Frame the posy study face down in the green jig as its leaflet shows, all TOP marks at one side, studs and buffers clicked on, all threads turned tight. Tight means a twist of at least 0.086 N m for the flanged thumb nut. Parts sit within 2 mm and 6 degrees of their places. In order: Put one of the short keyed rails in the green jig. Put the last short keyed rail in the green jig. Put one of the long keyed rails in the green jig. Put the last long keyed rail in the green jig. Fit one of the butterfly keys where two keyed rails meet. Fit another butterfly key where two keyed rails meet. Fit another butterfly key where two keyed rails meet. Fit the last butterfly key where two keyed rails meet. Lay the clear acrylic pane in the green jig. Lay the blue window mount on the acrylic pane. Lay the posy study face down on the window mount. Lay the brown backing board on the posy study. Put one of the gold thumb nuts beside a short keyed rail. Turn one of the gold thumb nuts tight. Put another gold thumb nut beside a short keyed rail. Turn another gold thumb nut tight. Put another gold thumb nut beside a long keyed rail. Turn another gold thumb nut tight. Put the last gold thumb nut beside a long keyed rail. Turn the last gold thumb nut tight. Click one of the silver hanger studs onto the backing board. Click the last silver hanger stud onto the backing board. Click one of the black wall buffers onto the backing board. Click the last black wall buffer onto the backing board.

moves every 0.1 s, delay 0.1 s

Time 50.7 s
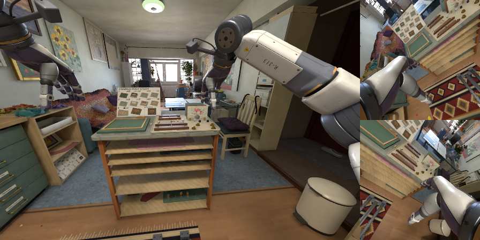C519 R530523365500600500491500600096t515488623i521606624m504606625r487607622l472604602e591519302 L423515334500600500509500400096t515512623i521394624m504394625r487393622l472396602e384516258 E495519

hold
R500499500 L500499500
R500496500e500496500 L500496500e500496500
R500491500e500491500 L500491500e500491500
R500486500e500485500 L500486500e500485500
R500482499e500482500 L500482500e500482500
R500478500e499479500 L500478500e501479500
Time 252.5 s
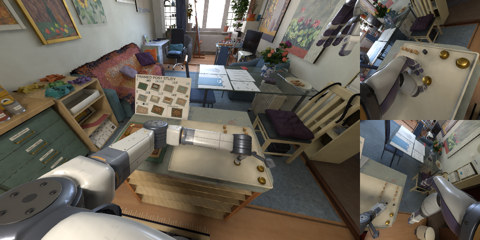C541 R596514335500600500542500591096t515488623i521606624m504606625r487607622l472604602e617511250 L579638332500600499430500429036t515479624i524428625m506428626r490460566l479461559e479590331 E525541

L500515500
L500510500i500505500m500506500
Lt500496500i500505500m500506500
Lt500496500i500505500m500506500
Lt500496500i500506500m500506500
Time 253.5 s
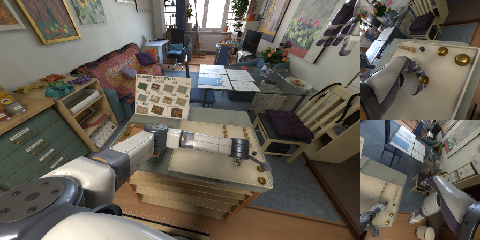C541 R596514335500600500542500591096t515488623i521606624m504606625r487607622l472604602e617511250 L579644332500600499430500428018t515473625i524440626m507440625r490460566l479461559e479593330 E525541

Lt501488497i499504499m499505498l501500497
Lt501490497i499505498r500500497l501500497
Lr500500497
Ll500500498
Lt500490497r500500497l500500498
L500497500
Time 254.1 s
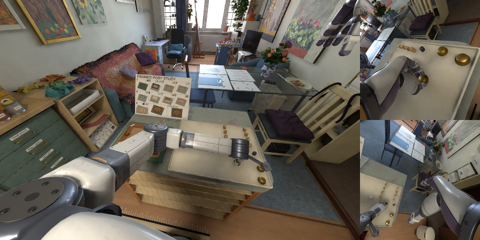C541 R596514335500600500542500591096t515488623i521606624m504606625r487607622l472604602e617511250 L579644332500600499430500428016t515471624i523439625m506439625r490460561l479461555e479593330 E525541

L500491500r500499497l500499498
L500480501
L499468502e501483507
L493464507500496500500t501489497r500499499l500499499e498481509
L484467517500491500500t501488497m500506498e491483510
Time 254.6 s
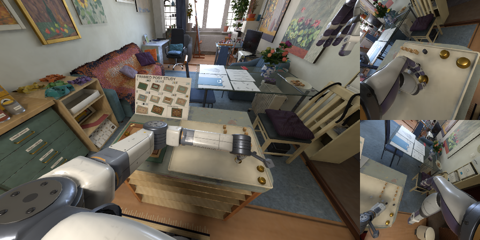C541 R596514335500600500542500591096t515488623i521606624m504606625r487607622l472604602e617511250 L579636333500600499430500428016t515471624i523439625m506439625r490459557l479460552e479589331 E525541

L472476528500484500500t501486496i499506498r499499499l500499499e482489510
L461484539500478500500m500507497r499499499e475493509
L451492544500474501500e469497508
L446494543500472501500r500499499e465497507
L442494538500472500500e464498505
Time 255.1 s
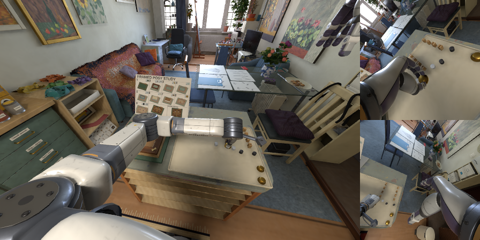C541 R596514335500600500542500591096t515488623i521606624m504606625r487607622l472604602e617511250 L563625348500600500455500411016t515470624i523439625m506439625r490458556l478459551e468584336 E525541

L440494533500472500500e463499503
L438495527500473501500e463499501
L436495523500473501500e462498500
L435495519500474501500e461498498
L433496514500475501500e459498495
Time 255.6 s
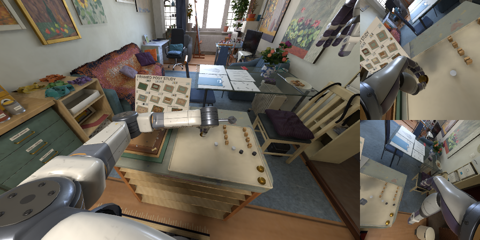C541 R596514335500600500542500591096t515488623i521606624m504606625r487607622l472604602e617511250 L532622364501600500502500400016t515470624i523439625m506439625r490457556l478459551e449583337 E525541

L433495510500476501500e458497493
L431495507499476501500e455497490
L431496503499476500500e456495488
L431496500500477500500
L436498498500480501500
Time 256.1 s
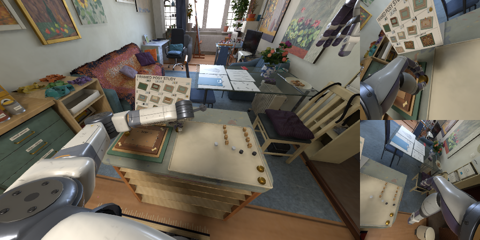C541 R596514335500600500542500591096t515488623i521606624m504606625r487607622l472604602e617511250 L501620369500600500540500409016t515470624i523439625m506439625r490457556l478459551e426582333 E525541

L443501497499482501500
L455506497499486501500
L472513498500491501500t500490498i500504499m500505499
L487515499
L496513499500499500500m500505498
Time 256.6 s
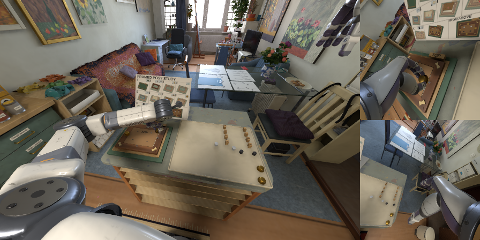C541 R596514335500600500542500591096t515488623i521606624m504606625r487607622l472604602e617511250 L472621368500600500567500426016t515471624i523439625m506439625r490457556l478459551e409580325 E525541

L500508500m500506497
L500504500
hold
hold
hold
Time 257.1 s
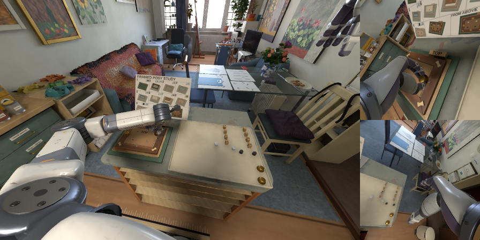C541 R596514335500600500542500591096t515488623i521606624m504606625r487607622l472604602e617511250 L470626368500600500568500427016t514471624i524439625m507439626r490457556l478459551e408581324 E525541

hold
L500503500t502490498
L500507500
L500513499
L500516499e500502499
L500514499
L499510499
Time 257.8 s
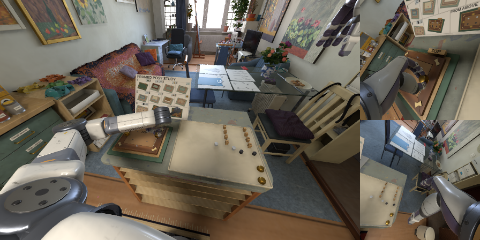C541 R596514335500600500542500591096t515488623i521606624m504606625r487607622l472604602e617511250 L470630368500600500568500427016t515471625i524439625m507439626r490457556l478459551e408582323 E525541

L499506499
L500504500
hold
hold
hold
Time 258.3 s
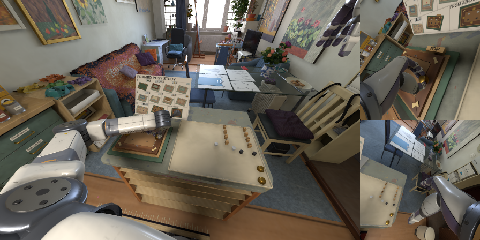C541 R596514335500600500542500591096t515488623i521606624m504606625r487607622l472604602e617511250 L470634368500600500568500427016t515471625i524439625m507439626r490457556l478459551e408583323 E525541

hold
L500502500
L500504500500502500500
L500504500500514500500
L500501500500530500500
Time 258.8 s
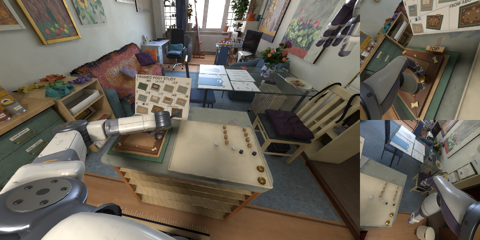C541 R596514335500600500542500591096t515488623i521606624m504606625r487607622l472604602e617511250 L470634368500600500568500426016t515471625i524439625m507439626r490457556l478459551e408583323 E525541

L499500500500546500500
L499501499500557500500t501489496i499505498m500505498
L499501499500562500500t501487496
L499500499500561499500t500486496i498507498m499506498e468467473
L499500499500553499500t500486496
